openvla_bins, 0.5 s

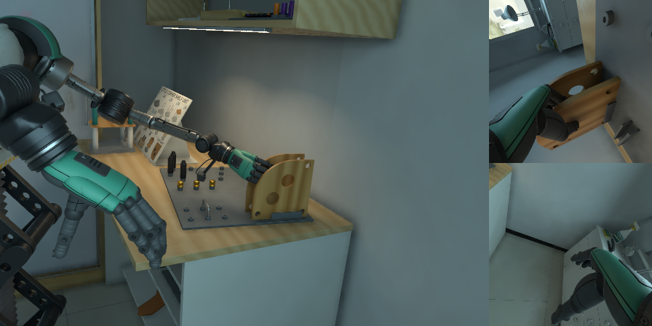R -173 111 513, -8 95 29, 99 4 14, 96, tips 15 -12 123, 21 106 124, 4 106 125, -13 107 122, -28 104 102. L 72 56 1225, 83 38 41, -31 -30 90, 3, tips 15 -36 124, 22 -55 126, 4 -55 125, -12 -54 121, -28 -52 110. Base. Camera 1303, 8 -95 -29

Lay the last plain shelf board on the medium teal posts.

128 128 128 128 128 128 255 128 128 128 128 128 128 128 128 128 128 128 128 128 128 128 129 114 125 137 136 135 0 128 128 128 128 128 128 128 128 128 128 128 128 129 130 127 128 128 128
